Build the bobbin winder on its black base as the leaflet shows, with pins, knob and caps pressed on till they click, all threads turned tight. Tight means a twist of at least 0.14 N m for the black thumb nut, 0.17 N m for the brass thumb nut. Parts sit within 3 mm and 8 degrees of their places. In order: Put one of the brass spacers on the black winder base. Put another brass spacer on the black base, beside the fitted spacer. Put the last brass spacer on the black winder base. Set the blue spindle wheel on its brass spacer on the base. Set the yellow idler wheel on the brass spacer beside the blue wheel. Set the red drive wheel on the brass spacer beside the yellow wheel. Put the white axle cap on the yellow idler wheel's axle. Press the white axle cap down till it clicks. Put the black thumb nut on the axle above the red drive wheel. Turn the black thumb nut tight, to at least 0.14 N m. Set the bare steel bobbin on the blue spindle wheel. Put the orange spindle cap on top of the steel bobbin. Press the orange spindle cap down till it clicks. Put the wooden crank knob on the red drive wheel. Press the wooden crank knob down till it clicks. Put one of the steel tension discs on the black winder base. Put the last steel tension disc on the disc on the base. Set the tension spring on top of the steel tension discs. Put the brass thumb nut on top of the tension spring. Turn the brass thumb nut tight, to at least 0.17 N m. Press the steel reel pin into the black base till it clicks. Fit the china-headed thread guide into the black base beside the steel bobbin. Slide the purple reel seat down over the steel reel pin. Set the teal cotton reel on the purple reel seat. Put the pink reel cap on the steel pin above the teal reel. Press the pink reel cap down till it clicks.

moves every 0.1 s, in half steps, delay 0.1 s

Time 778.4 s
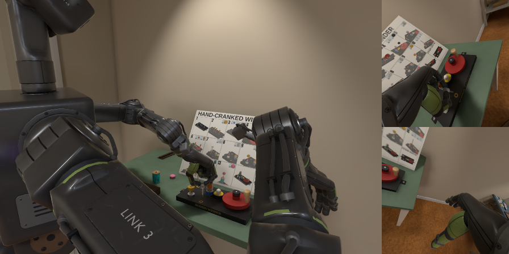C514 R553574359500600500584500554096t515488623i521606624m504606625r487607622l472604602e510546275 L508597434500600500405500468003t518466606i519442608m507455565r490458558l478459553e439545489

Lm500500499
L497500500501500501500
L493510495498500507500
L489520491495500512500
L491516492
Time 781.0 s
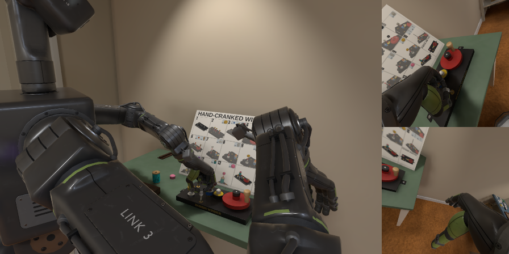C514 R553574359500600500584500554096t515488623i521606624m504606625r487607622l472604602e510546275 L508604434494600498406494468003t518466606i519442608m507455564r490458558l478459552e439548488

L499498501
hold
hold
Lt500496498i501507496
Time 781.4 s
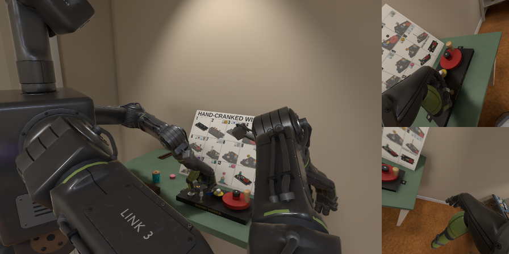C514 R553574359500600500584500554096t515488623i521606624m504606625r487607622l472604602e510546275 L508604434494600498406494468003t518466606i519442608m507455564r490458558l478459552e439548488

Lt500494497i501508495m500500499r500500499l500500499
L499500501r500499499
L499502501t500493497i502509495
L497504500t500495498i502508496m500499499r499499499
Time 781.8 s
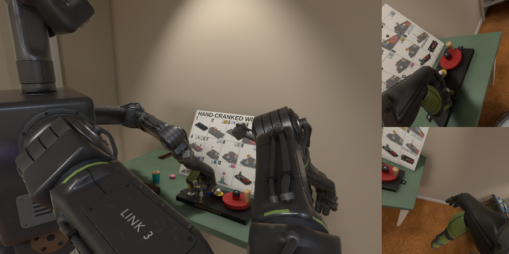C514 R553574359500600500584500554096t515488623i521606624m504606625r487607622l472604602e510546275 L508604434494600498406494468002t518466606i518443608m507455564r490458557l478459552e439548488

L497504500
L496506501
L497508503t500493497i501509495
L497510503t500492497i501510495
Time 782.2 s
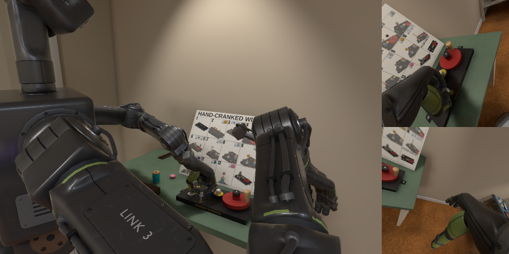C514 R553574359500600500584500554096t515488623i521606624m504606625r487607622l472604602e510546276 L508605434495600498406494468002t518466606i520443608m507455563r489457556l478459551e439548488

L496512501t501491496i501511494
L496512501t501490496
L496514501t501489495i502512493
Lt501489496
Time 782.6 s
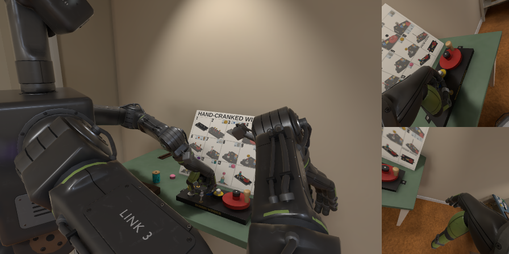C514 R553574359500600500584500554096t515488623i521606624m504606625r487607622l472604602e510546276 L508605434495600498406495468002t517466605i519443607m507455563r489457556l478459551e439549488

L497498503
Ll500499499
hold
hold
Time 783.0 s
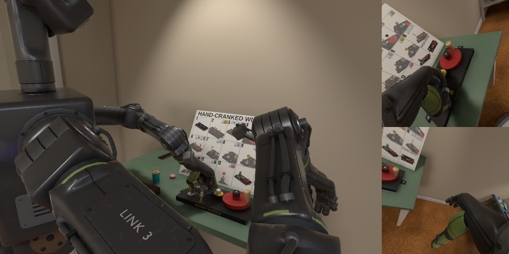C514 R553574359500600500584500554096t515488623i521606624m504606625r487607622l472604602e510546276 L508605434494600498406494468001t516465605i522444607m507455563r489457556l478458551e439549488

hold
hold
L494502502t504485493i501516490l501501501
L491508502t505477486i502522483m500501500
